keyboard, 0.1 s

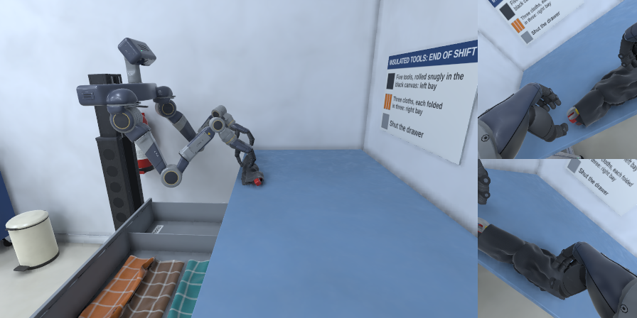R 17 386 1149, 4 100 9, 100 -4 1, 20, tips 15 30 124, 22 65 126, 4 64 125, -13 65 121, -27 66 110. L 20 353 1361, 12 98 -12, -99 14 10, 40, tips 15 -19 124, 21 -74 125, 4 -74 125, -13 -75 122, -27 -77 109. Base. Camera 1282, -1 30 95, 100 4 0

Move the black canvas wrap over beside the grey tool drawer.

R> a3 f6 w6 e1 z9 thumb 0 -2 0 index 0 2 0 middle 0 1 0 ring 0 2 0 little 0 1 0 L> d2 r1 w7
